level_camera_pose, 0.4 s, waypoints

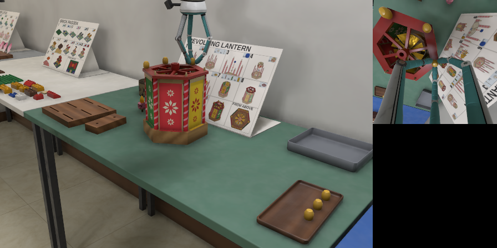R 22 222 1144, 0 100 0, 76 0 65, 15, tips 0 -13 199, 12 8 199, -12 7 199. Base. Camera 448, 0 36 93, 100 -1 0
R505555536500600500576500565015t500500500i500500500m500500500 B500500500

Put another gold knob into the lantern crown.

R506555536500600500576500565017t500499500i501501500m499501500
